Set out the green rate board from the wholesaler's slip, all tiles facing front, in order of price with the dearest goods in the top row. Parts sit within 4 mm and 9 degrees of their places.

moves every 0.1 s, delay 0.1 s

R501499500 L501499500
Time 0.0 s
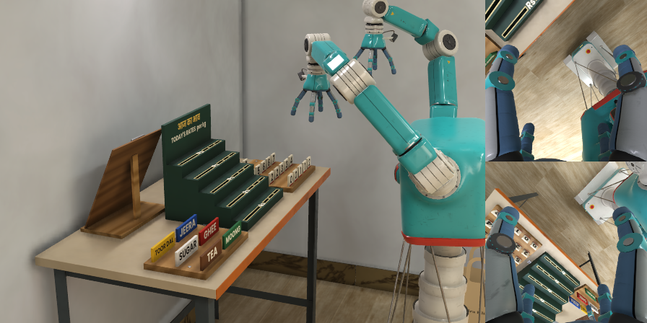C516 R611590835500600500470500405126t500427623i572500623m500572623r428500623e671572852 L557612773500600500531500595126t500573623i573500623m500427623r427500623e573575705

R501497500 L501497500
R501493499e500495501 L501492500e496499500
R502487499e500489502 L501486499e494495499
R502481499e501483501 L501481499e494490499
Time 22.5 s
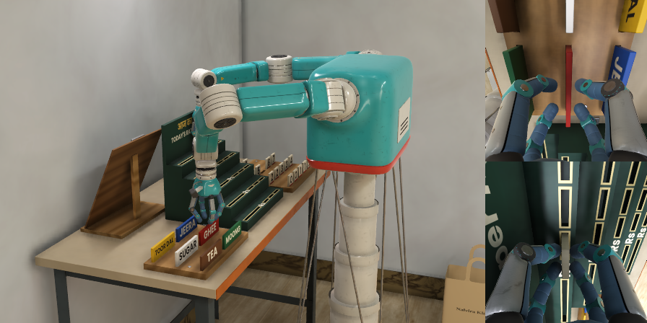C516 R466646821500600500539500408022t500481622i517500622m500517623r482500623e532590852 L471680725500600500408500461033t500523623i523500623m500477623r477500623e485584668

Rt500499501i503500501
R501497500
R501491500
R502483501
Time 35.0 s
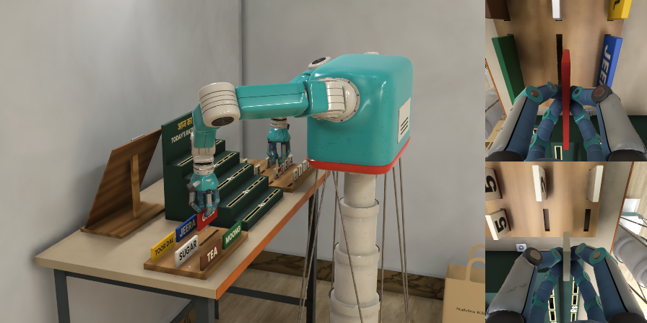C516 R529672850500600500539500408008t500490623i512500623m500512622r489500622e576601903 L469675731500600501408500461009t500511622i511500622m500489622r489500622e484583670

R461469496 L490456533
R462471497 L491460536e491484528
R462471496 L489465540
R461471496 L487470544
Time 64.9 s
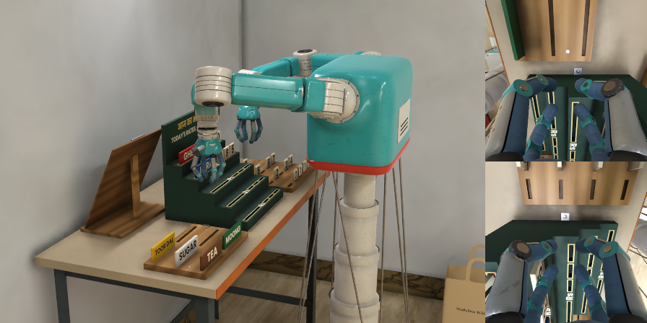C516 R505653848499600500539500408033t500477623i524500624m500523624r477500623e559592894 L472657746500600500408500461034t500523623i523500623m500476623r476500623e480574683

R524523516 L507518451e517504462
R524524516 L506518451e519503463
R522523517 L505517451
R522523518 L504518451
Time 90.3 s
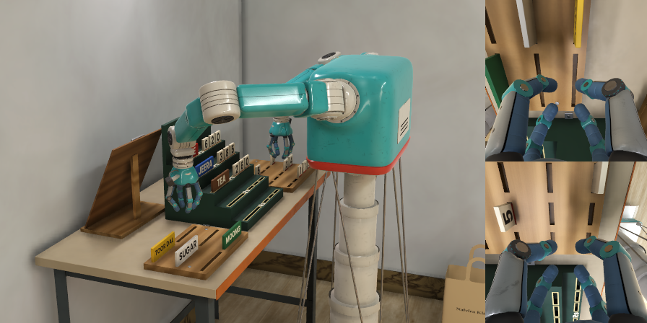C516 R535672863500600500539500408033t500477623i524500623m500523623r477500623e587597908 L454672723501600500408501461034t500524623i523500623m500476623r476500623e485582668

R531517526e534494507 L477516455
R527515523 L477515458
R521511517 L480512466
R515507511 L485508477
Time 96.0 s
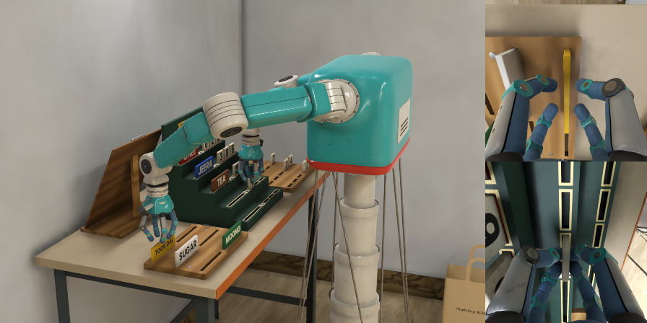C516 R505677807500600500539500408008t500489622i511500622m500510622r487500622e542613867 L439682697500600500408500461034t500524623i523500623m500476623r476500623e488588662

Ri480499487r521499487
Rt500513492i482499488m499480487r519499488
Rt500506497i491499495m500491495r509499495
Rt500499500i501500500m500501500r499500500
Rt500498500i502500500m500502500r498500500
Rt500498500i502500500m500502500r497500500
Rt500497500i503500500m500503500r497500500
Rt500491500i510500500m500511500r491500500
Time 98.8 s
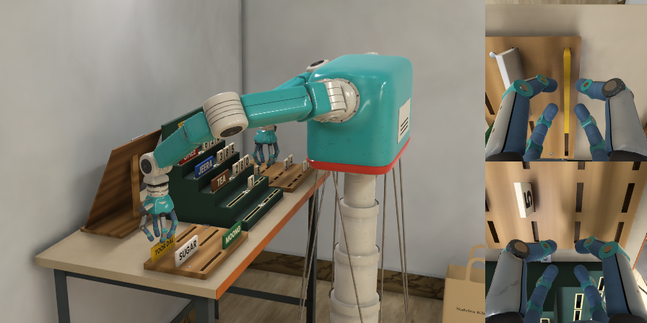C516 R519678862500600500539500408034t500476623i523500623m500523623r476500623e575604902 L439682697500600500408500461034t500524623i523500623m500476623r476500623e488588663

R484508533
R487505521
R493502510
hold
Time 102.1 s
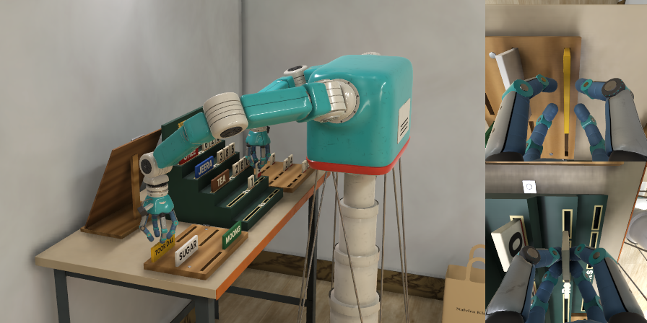C516 R511670822501600500539500408009t500488622i511500622m500511622r489500622e551606884 L439682697500600500408500461034t500524623i523500623m500476623r476500623e488588662

R496503488
hold
hold
hold
R501500500
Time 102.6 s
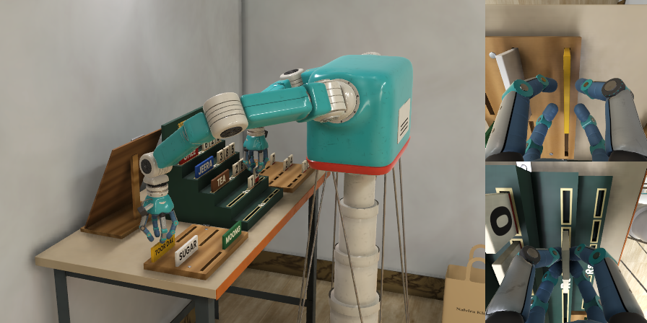C516 R509672818500600500539500408009t500488622i511500622m500511622r489500622e547608878 L439682697500600500408500461034t500524623i523500623m500476623r476500623e488588662

R501502499
R501504499
R501505499
R501505500
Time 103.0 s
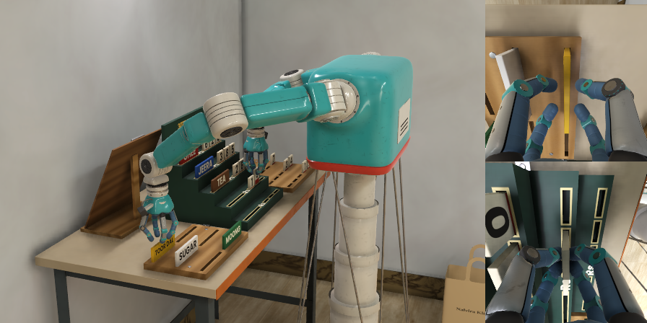C516 R509673818500600500539500408009t500488622i511500622m500511622r489500622e547609878 L439682697500600500408500461034t500524623i523500623m500476623r476500623e488588662

R501505500
R501504500
R501504499
R500503499
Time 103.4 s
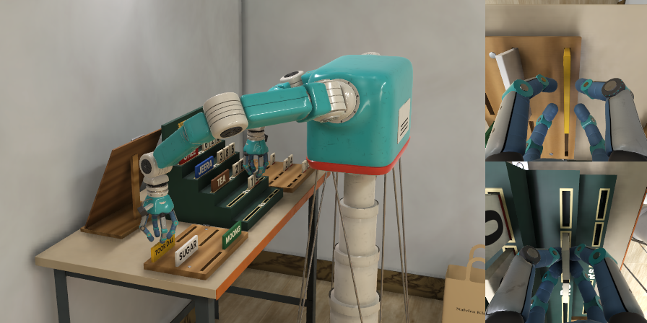C516 R509676818500600500539500408009t500488622i511500622m500511622r489500622e547610878 L439682697500600500408500461034t500524623i523500623m500476623r476500623e488588662

hold
R501500500
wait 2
Rt500509496i486500492m500486493r514500493
Rt500501499i497500499m500498499r503500499
Rt500499500i501500500m500501500r499500500
Rt500498500i502500500m500502500r498500500
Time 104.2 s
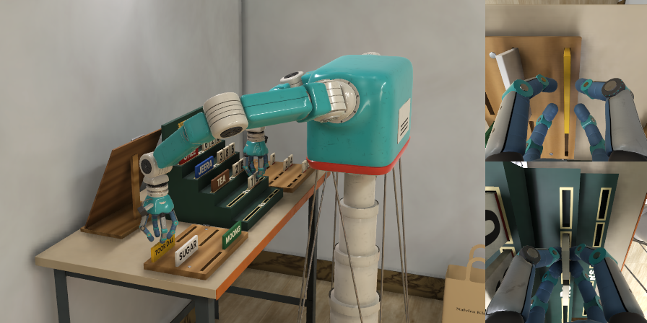C516 R509677818500600500539500408011t500487622i512500623m500512623r488500623e547611877 L439682697500600500408500461034t500524623i523500623m500476623r476500623e488588662

Rt500497500i503500500m500503500r497500500
Rt500494500i508500500m500507500r494500500
Rt500490500i511500500m500510500r490500500
Rt500493500i509500500r492500500
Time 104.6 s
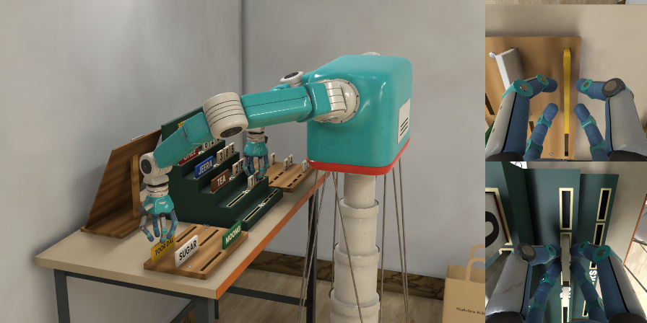C516 R509677818500600500539500408021t500482622i517500623m500517623r483500623e548611878 L439682697500600500408500461034t500524623i523500623m500476623r476500623e488588662

Ri505500500m500505500
hold
R501495500
R501487500
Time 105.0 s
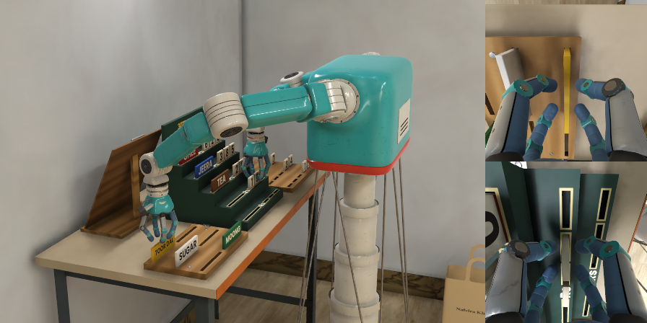C516 R509677818500600500539500408033t500477622i523500623m500523623r477500623e548611878 L439682697500600500408500461034t500524623i523500623m500476623r476500623e488588662

R502481504
R505479511
R509483522
R514491534
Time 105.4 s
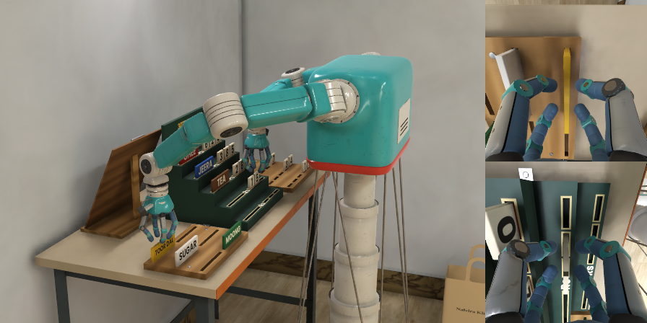C516 R511670821500600500539500408033t500477622i524500623m500523623r477500623e548607880 L439682697500600500408500461034t500524623i523500623m500476623r476500623e488588662

R518500544
R520505548
R520507549
R519509549e538491528
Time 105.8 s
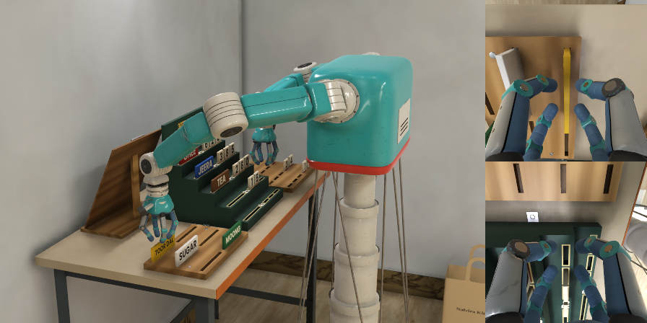C516 R518670840500600500539500408033t500477622i524500623m500523623r476500623e561605893 L439682697500600500408500461034t500524623i523500623m500476623r476500623e488588662

R519509550
R520509550
R520509549
R519508549
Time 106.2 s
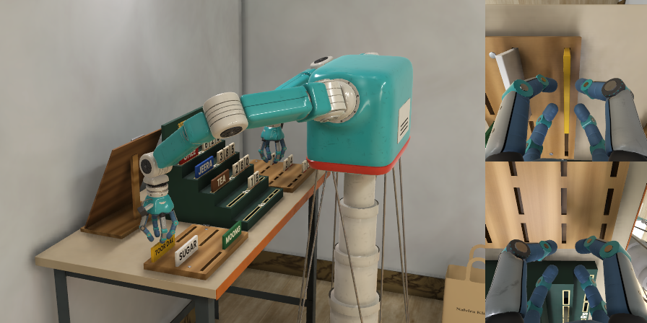C516 R527675861500600500539500408033t500477622i524500623m500523623r476500623e578601904 L439682697500600500408500461034t500524623i523500623m500476623r476500623e488588662

R519508549
R519509549
R519509548
R517508545
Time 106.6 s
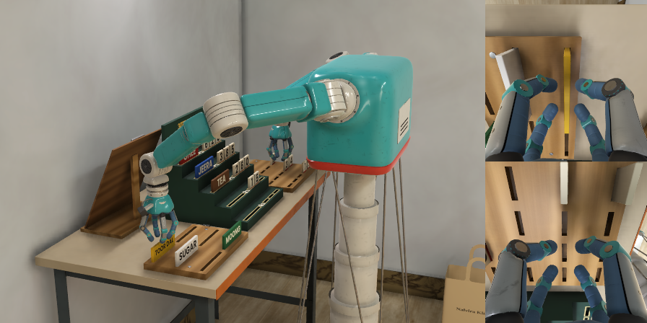C516 R535679882500600500539500408033t500477622i524500623m500523623r476500623e594597910 L439682697500600500408500461034t500524623i523500623m500476623r476500623e488588662

R513507538
R509505527
R505503517
R503501507
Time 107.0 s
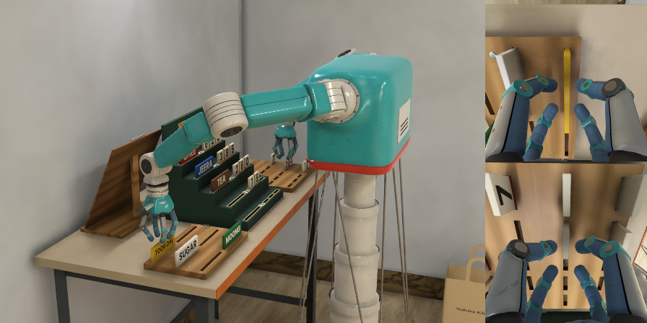C516 R540682897500600500539500408033t500477622i524500623m500523623r477500623e602595911 L439682697500600500408500461034t500524623i523500623m500476623r476500623e488588662

hold
hold
R500505499t500501500i498500500m500498500r502500500e497499500 L500506501t500498500i498500500m500503500r501500500
R500511499t500504500i496500500m500496500r504500500e494505499 L501512501t500496500i495500500m500505500r504500500
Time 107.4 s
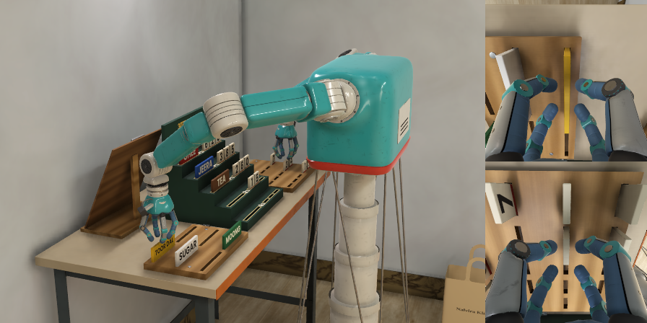C516 R540683898500600500539500408033t500477622i523500623m500523623r477500623e603595911 L439682697500600500408500461034t500523623i523500623m500477623r476500623e488588662

R500513500i496500500e496507499 L501514501t500496500m500506499
R501511500t500503500i496500500m500496500r504500500 L501511500t500496500i495500500m500506499r504500500
R501507499t500503500i495500500m500496500r504500500 L501507500t500496500i495500500m500505500r504500500
R501503499t500503500m500496500r504500500 L501503499t500496500i495500500m500504500r504500500
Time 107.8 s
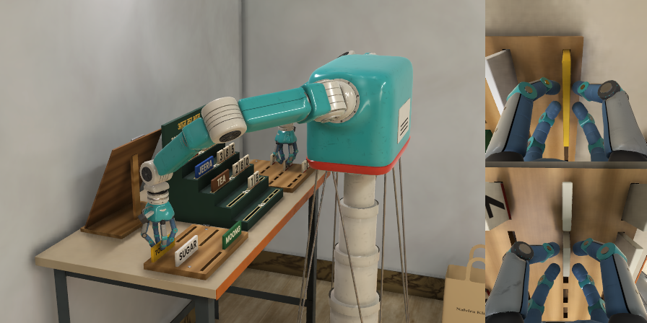C516 R540688898500600500539500408025t500481622i519500623m500519623r481500623e601597911 L439688698500600500408500461023t500519623i518500623m500483623r480500623e487592664

Rt500503500i495500500m500496500r504500500 Lt500496500i495500500m500504500r504500500
R500499500t500503501i495500500m500496500r505500500 L500499500t500496500i495500500m500505500r504500500
Rt500503501i495500500m500496500r505500500 Lt500496500i495500500m500505500r504500500
R500497500t500504500i495500500m500495500r505500500 L501497500t500501500i499500500m500505500r504500500
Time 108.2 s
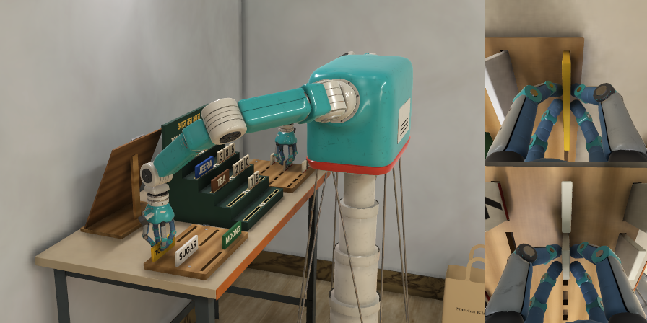C516 R540689898500600500539500408017t500484623i514500623m500515623r485500623e601598911 L439689697500600500408500461014t500514623i513500624m500487623r485500623e487592665

R500492499t500505500i499500500m500495500r501500500 L501490500t500499500i497500499m500502499r501500500
R500485498t500504498i494500497m500495497r506500497 L503481502t500492496i488500494m500511494r509500495
R499480494t500509494i485500491m500486491r515500491 L508476508t500485492i480500488m500519488r518500489
R496478487t500515491i477500485m500479486r523500485 L516476515t500483490i476500484m500524484r523500485
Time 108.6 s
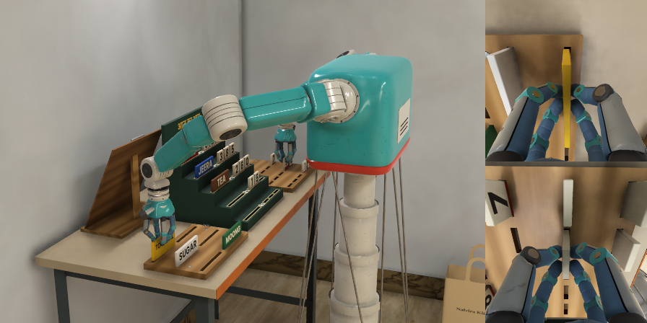C516 R540685897500600500539500408012t500487623i512500623m500512623r487500623e601597911 L440684698500600500408500461011t500513623i511500623m500489623r486500623e488590663

R492482475t500515491i476500484m500478486r524500485 L525480525m500522485
R488486465i477500485r522500485 L533485535
R485488459 L537488541e497489506
R484489457 L537488542e493492512
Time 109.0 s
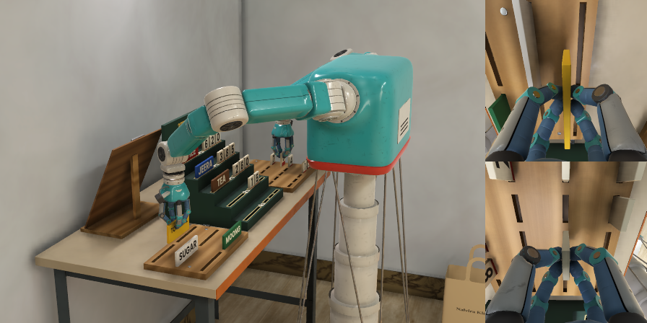C516 R536678886500600500539500408009t500489622i511500622m500511622r489500622e598595911 L452677710500600499408500461009t500512622i510500623m500490622r487500622e489584662

R485490456 L535487543e491493516
R485489456 L534487544
R485490456 L534489545
R484489456 L532489546
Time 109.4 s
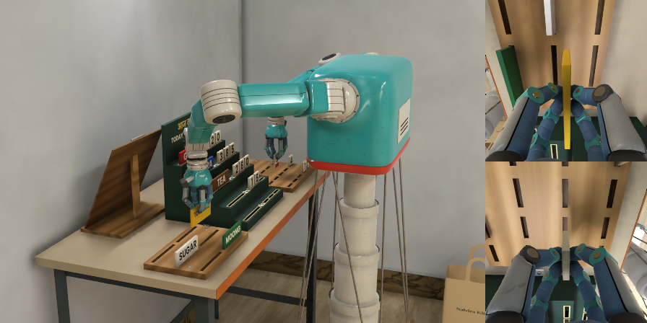C516 R529674867500600500539500408009t500489622i511500622m500511622r489500622e586599908 L467672729500600499408499461009t500512622i510500623m500490622r487500622e485581668

R484489456e465506484 L531492547
R484490456e465505482 L529495548
R485493456e465506479 L528497549
R485497456 L527499549501500500500
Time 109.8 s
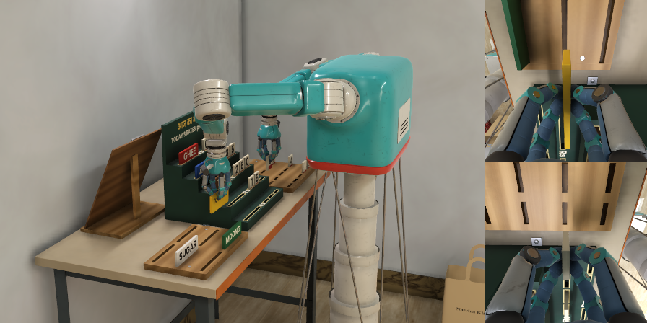C516 R521670848500600500539500408009t500489622i511500622m500511622r489500622e571602901 L480670749500600499408499461009t500512622i510500623m500490622r487500622e479583683

R487500460 L524501547e492507546
R489502466 L520502543
R492502476 L515503532
R495501485 L510502521
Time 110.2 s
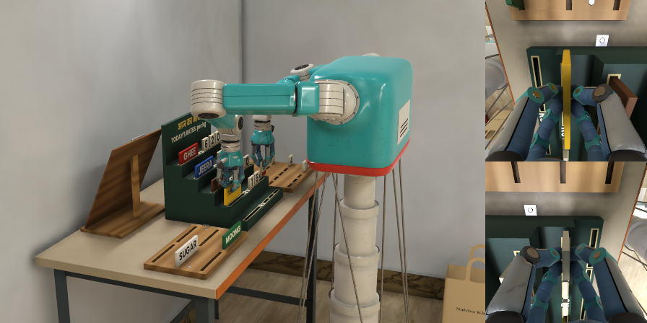C516 R515671832500600500539500408009t500489622i511500622m500511622r489500622e558606891 L489671769500600500408500461009t500512622i510500623m500490622r487500622e476586702

R498500492 L505501509
hold
Li478501486r521501487
Li478501486r521501487
R501499500 L501499499i478501485r521501486
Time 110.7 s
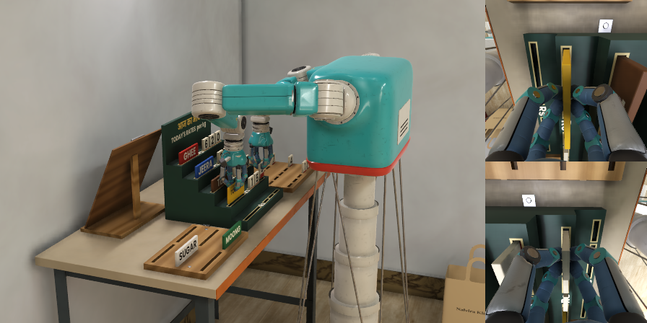C516 R514672829500600500539500408009t500489622i511500622m500511622r489500622e555607888 L491672772500600500408500461009t500512622i510500623m500490622r487500622e476588708

R501501500 L501501499i478501485r521501486
R501502500 L501504499500501500500i478501486r521501487
R501503499 L501505499i478501486r521501487
R501504499 L501504500i478501486r521501487
R501504499 L501504500i478502486r521502487
